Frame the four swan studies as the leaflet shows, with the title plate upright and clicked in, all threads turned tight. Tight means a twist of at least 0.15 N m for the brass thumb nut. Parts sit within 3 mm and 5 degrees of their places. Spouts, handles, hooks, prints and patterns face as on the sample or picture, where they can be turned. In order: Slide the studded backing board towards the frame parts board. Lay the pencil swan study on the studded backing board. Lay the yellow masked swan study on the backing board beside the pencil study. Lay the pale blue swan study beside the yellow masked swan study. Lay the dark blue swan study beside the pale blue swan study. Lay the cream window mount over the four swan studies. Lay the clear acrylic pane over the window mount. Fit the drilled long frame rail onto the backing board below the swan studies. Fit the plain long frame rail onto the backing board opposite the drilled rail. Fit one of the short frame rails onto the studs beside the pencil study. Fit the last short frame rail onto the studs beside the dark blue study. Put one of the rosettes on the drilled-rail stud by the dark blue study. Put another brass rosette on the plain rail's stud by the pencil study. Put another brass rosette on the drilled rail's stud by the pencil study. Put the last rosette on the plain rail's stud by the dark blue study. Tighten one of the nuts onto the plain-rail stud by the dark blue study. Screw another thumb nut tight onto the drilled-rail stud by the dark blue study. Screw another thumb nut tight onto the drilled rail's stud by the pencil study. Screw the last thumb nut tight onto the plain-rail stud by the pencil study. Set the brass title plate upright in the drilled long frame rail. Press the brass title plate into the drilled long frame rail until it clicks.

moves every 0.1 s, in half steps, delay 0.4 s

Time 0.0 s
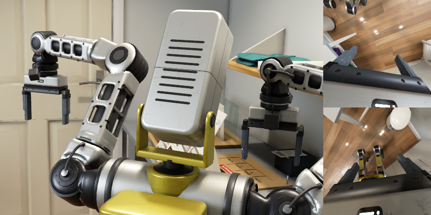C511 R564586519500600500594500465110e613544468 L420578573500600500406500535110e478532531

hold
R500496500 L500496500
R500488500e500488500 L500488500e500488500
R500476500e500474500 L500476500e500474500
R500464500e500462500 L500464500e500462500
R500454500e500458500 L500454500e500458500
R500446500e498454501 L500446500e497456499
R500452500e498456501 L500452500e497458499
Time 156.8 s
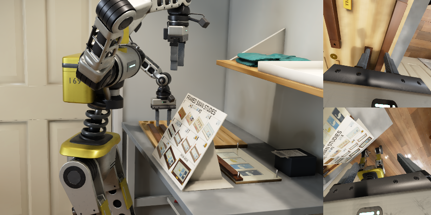C511 R512544624500600500478500402110e468501568 L504631791501600500402501482041e450533799

L493452532
L497472518
L500488507
hold
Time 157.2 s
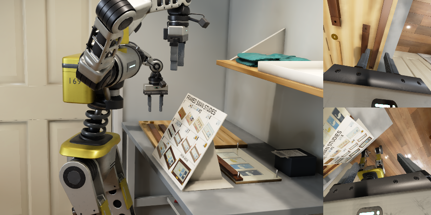C511 R512544624500600500478500402110e468502568 L496617805501600500401501483041e436525791

hold
hold
hold
hold
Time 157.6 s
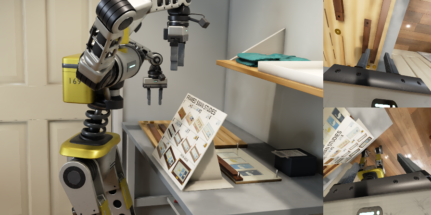C511 R512544624500600500478500402110e468502568 L495611808500600500401500483041e434523789

hold
L502518491
L503536482
L503558472
L505574464499502502500e526526525
L506582459
L506580462
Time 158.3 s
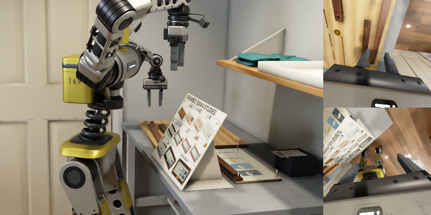C511 R512544624500600500478500402110e468502568 L496614807500600500401500483041e434524789

L504572475
L501562488
L501548496
L500534500e516522509
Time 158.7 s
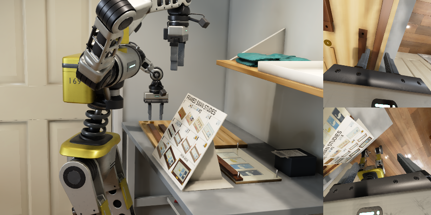C511 R512544624500600500478500402110e468502568 L497630799499600500401499484041e440528794

L500518500e502512504
hold
hold
L500498500500500500477
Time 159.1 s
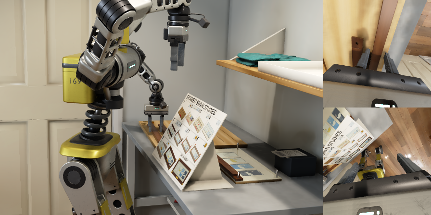C511 R512544624500600500478500402110e468502568 L497642797499600500401499484041e449533799

hold
hold
hold
hold
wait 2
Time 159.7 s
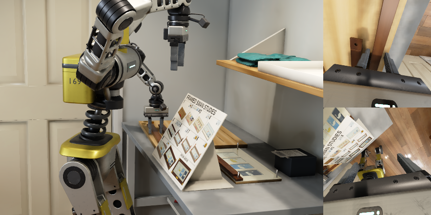C511 R512544624500600500478500402110e468502568 L497644797500600500401500484041e449535800

hold
L500480500
L503460500
L516452495
L535456487
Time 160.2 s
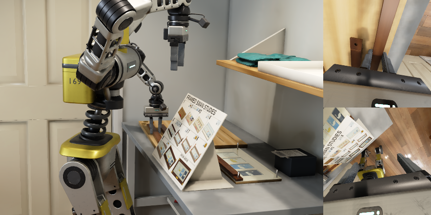C511 R512544624500600500478500402110e468502568 L497644797500600500401500484027e449535800

L561466476500498503500
L581478466e556526522
L590484455502496501500e565536524
L587486446501496498500e568534519
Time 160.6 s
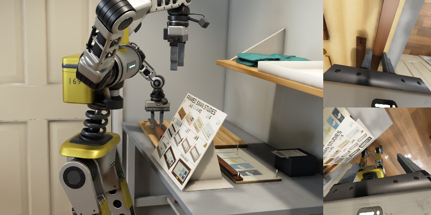C511 R512544624500600500478500402110e468502568 L500636796500600500401500484027e447532798

L581488436500496497500e569532515
L578488431499496494500e574534509
L574492426499496494500e576532505
L568494421499496494500e577532501
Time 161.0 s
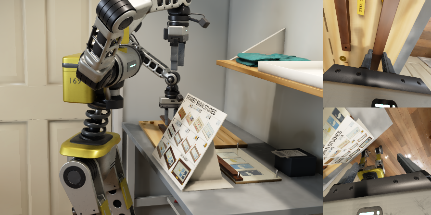C511 R512544624500600500478500402110e468501568 L517631788498600501402498482027e457536802

L565496419500494493500
L563498417499494492500
L560500415498496493500
L558502414498496493500
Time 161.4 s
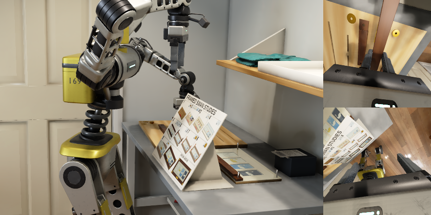C511 R512544624500600500478500402110e468502568 L533629772501600501402501479027e473543804

L557502412499496492500
L557504412499496492500
L558504414
L560506415498498496500
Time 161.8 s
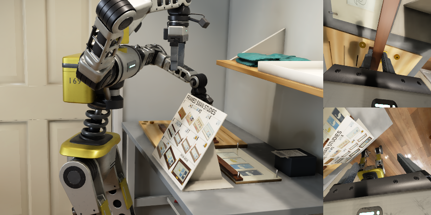C511 R512544624500600500478500402110e468502568 L547629754506600500403506475027e491550802

L562508416498498496500
L563508420e573522435
L568508424e569516429
L572510429499502502500e564516423
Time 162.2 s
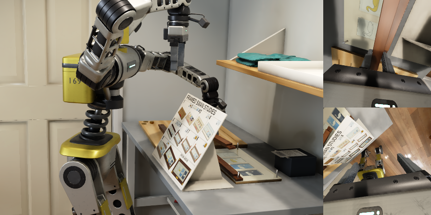C511 R512544624500600500478500402110e468502568 L559630735510599500404510473027e510557793

L577512435499504504500e558516418
L580512445500504507500e554510413
L580510458500506510500e547506412
L575508471502506511500e536508414
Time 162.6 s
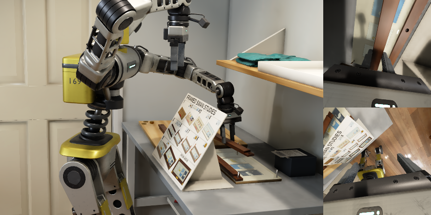C511 R512544624500600500478500402110e468502568 L574632718511599500405511472027e526563779

L555506484500506510500
L536504492500504507500
L520502500
hold
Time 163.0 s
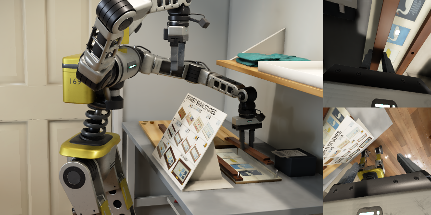C511 R512544624500600500478500402110e468502568 L591634707504600500403504475027e538565760

hold
hold
hold
hold
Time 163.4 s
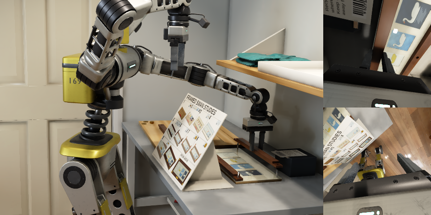C511 R512544624500600500478500402110e468502568 L598635705500600500403500477027e541566748

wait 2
L500504500497500500500
L500510500494500498500
L500512500494500498500
L500512500496500499500
L500514500
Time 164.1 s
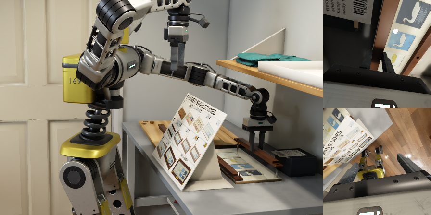C511 R512544624500600500478500402110e468502568 L598635705500600500403500478027e541566748

L502518501
L503524500
L503526500
L502522501
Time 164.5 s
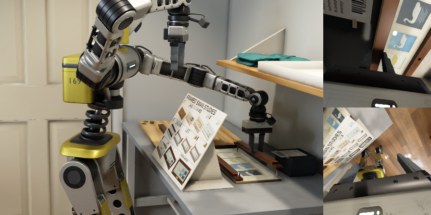C511 R512544624500600500478500402110e468502568 L598638706501600496403500478027e541568750

L502516501
hold
hold
hold
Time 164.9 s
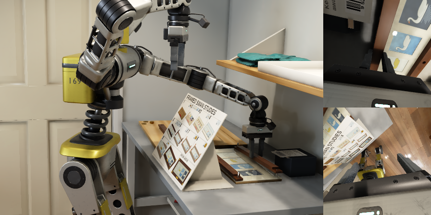C511 R512544624500600500478500402110e468502568 L598643706500600496403500478027e540570748

L503502500498500499511
hold
hold
hold
L497488500
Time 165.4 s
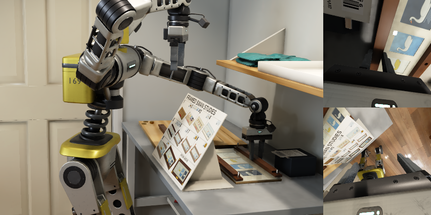C511 R512544624500600500478500402110e468502568 L598644706500600497403500477027e540571747

L493470502
L479464514
L455472533
L433484552
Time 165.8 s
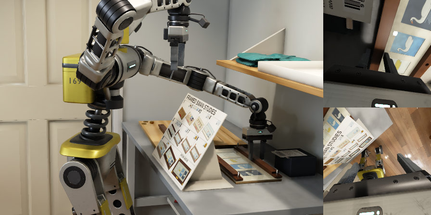C511 R512544624500600500478500402110e468502568 L599645706501600496403500477038e540571747

L419488559
L414490563502502501500
L413490564
L413492567
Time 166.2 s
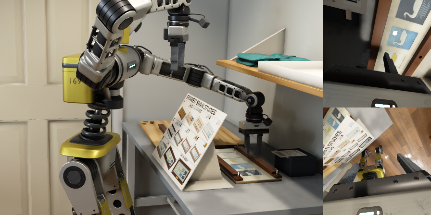C511 R512544624500600500478500402110e468502568 L593639709501600496403500477038e538568756

L415492571
L417492572
L419492574502500501500
L422494576
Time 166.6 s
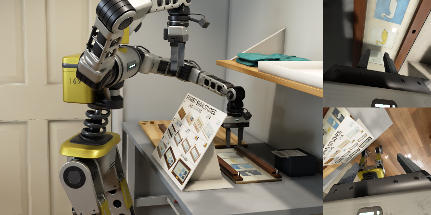C511 R512544624500600500478500402110e468502568 L576636722501600496402501478038e527565776

L423496577502502501500
L427496580
L431496583
L436498587502500501500
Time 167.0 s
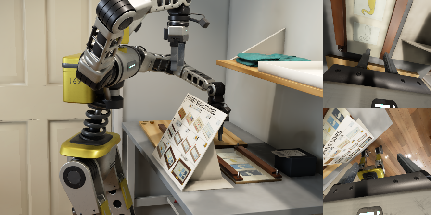C511 R512544624500600500478500402110e468502568 L558634738501600497402501478038e511559792

L439500589
L447502593e417464510
L453504598502502501500e428470503
L461506601e438470498
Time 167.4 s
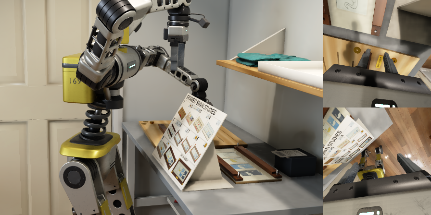C511 R512544624500600500478500402110e468502568 L542633755501600497402501479038e491551802

L464506603e448476496
L465502602502500501500e454480495
L459498600502502501500e455480493
L449492590e452478491
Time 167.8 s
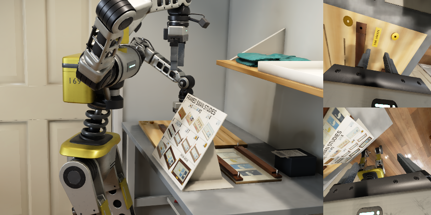C511 R512544624500600500478500402110e468502568 L530633775501600498402500479038e473542804

L442488576503502500500e448482488
L446488557e454482488
L459490537
L474494521
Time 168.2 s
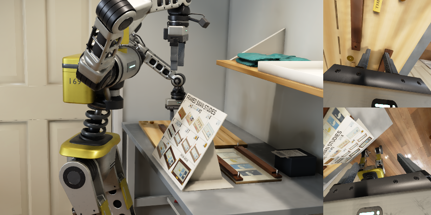C511 R512544624500600500478500402110e468502568 L521634797500600499402500480038e463537803

L490498507
hold
hold
hold
